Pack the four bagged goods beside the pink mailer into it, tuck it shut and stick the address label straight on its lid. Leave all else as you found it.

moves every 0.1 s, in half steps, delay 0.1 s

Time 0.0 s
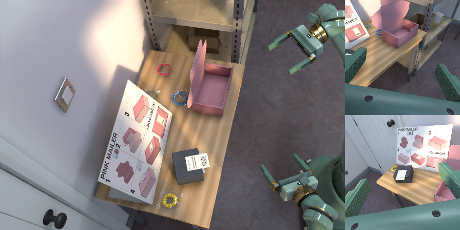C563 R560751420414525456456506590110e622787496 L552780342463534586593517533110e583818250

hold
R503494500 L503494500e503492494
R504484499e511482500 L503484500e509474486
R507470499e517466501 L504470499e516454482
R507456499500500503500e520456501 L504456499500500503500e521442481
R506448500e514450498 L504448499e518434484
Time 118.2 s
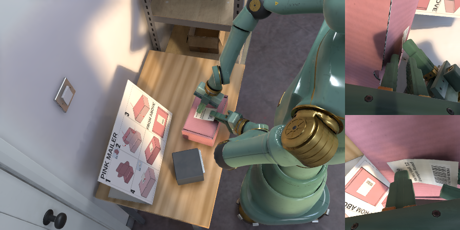C563 R488832417457587474583526450000e546729463 L500829413421525555476403509014e512764343

L527500488
L519496482
L508494471
L495488456
L484484441e472486455
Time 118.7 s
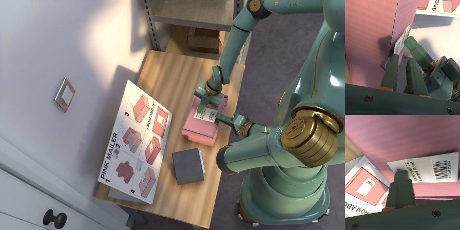C563 R488832417457586474583526450000e546729463 L506828408421525555476403509014e513765339

R504498499 L476478432e467478449
R507488499500502500500e509502516 L472478428e467476443
R519488494e517510528 L473478430501498501500e474478437
R536492486500500500500e527522532 L477480434e483482431
R537502485e527526527 L481484447
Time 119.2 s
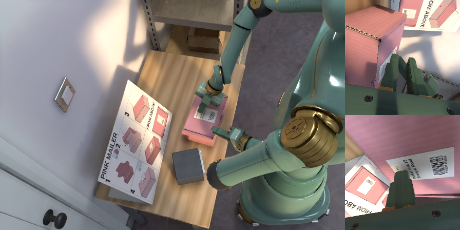C563 R490830416457587475582526450000e548730467 L500823391421525555475404509014e505760324

R522512491e518526511 L486488461
R509516495e510518499 L491492478
R503510500 L495496491
R503506500
hold
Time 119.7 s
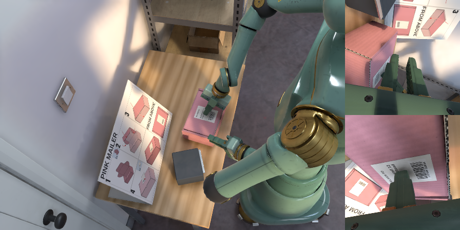C563 R495831414456586475582527450000e552735470 L497820382420525555476403509014e503757316

R504500499 L500500500
R507490499
R519486494
R533492486
R537504485
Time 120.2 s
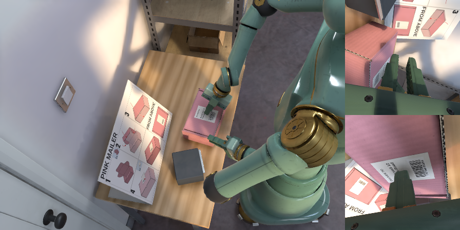C563 R496830413457586475582527450000e553735471 L497820382420525555476403508014e503757316

R523512490
R510514496
R501510499
R500506500
R500506500
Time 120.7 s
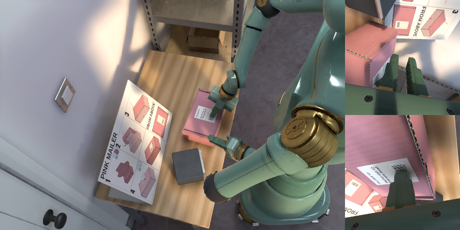C563 R502832411456586474582527450000e556738472 L497820382420525555476403508014e503757316

hold
hold
R500486500501500499540 L495482494500500500540e495492480
R504464502501500499540 L488466490500500500540e490482463
R511448506500500500540 L485456487500500500540
R525444512500500500540 L486454488500500500520
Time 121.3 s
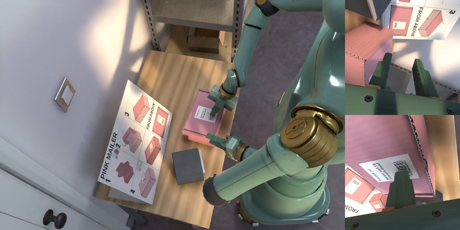C563 R502828411457587475583527450000e555736474 L495817381420525555475403509050e502755312

R542438522500500500540 L489460488
R553434528499500499540 L491468490
R555436528499500499540e533456557 L495482494
R551442526500500500530e531458548
R539456521
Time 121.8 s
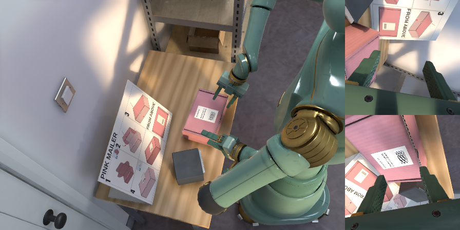C563 R513812417457587475583526450061e562726487 L493808378420525555475404509070e498749306

R526470514
R513486505
R504496502
hold
hold
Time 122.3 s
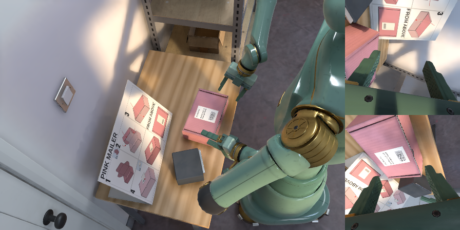C563 R519805421457587475582527450070e566721493 L493808378420525555475403509070e499749306

hold
hold
hold
hold
hold
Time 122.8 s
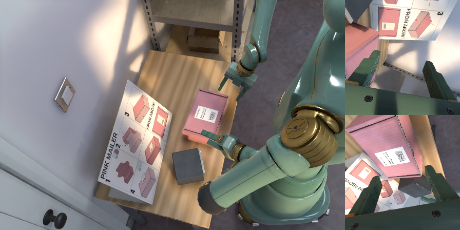C563 R519805421457587475582527450070e566721493 L493808378420525555475403509070e499749306

hold
hold
hold
hold
hold
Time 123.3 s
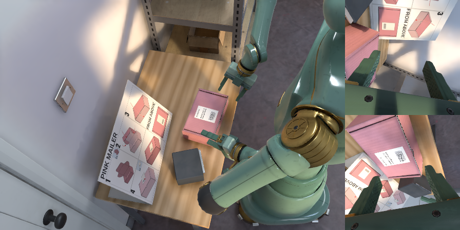C563 R519805421457587475583527450070e566721493 L493808378420525555475403509070e499749306

done
